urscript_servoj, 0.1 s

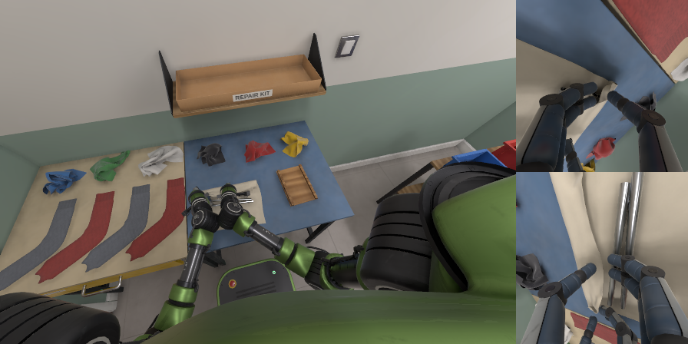R joints -46 -5 103 -52 -57 -119, 478 25 814, 41 0 -91, -91 5 -41, 16, tips 0 -17 145, 12 16 147, -12 16 147. L joints -24 -17 111 -58 -47 -103, 499 143 818, 53 1 -85, 77 43 48, 14, tips 0 16 145, 12 -15 146, -12 -15 147. Torso joints 613. Base. Camera 98 -15 1604, 51 -12 -85, -23 -97 0
servoj([-0.7968, -0.0944, 1.8061, -0.9067, -0.9983, -2.0686]) # right
rq_move(222) # right
set_thumb([0.000, -0.017, 0.145]) # right
set_index([0.012, 0.016, 0.147]) # right
set_middle([-0.012, 0.016, 0.147]) # right
servoj([-0.4206, -0.3006, 1.9456, -1.0100, -0.8232, -1.7891]) # left
rq_move(226) # left
set_thumb([0.000, 0.016, 0.145]) # left
set_index([0.012, -0.015, 0.146]) # left
set_middle([-0.012, -0.015, 0.147]) # left
set_torso([0.613])
set_base([0.000, 0.000, 0.0000])

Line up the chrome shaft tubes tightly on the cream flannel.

servoj([-0.7998, -0.1000, 1.8033, -0.9104, -0.9979, -2.0595]) # right
rq_move(211) # right
set_thumb([0.000, -0.017, 0.146]) # right
set_index([0.012, 0.025, 0.150]) # right
set_middle([-0.012, 0.019, 0.148]) # right
servoj([-0.4293, -0.3128, 1.9601, -1.0126, -0.8319, -1.7862]) # left
set_index([0.012, -0.016, 0.147]) # left
set_middle([-0.012, -0.015, 0.146]) # left
set_base([0.000, 0.000, -0.0001])
